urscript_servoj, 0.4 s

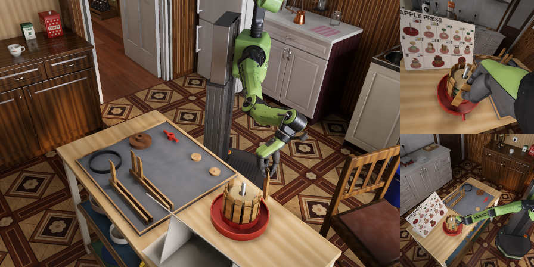R joints 49 70 49 -104 96, 309 -804 196, 15 -27 -95, -84 -53 2, 0, tips 15 35 124, 16 56 126, 6 44 67, -10 42 59. Torso joints 605. Base. Camera 387 -1815 1093, -26 76 -59, 94 35 3
servoj([0.8590, 1.2195, 0.8601, -1.8231, 1.6709])
rq_move(255)
set_thumb([0.015, 0.035, 0.124])
set_index([0.016, 0.056, 0.126])
set_middle([0.006, 0.044, 0.067])
set_ring([-0.010, 0.042, 0.059])
set_torso([0.605])
set_base([0.000, 0.000, 0.0000])

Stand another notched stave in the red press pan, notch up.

servoj([0.8582, 1.2222, 0.8450, -1.8148, 1.6860])
set_thumb([0.016, 0.041, 0.122])
set_index([0.017, 0.049, 0.124])
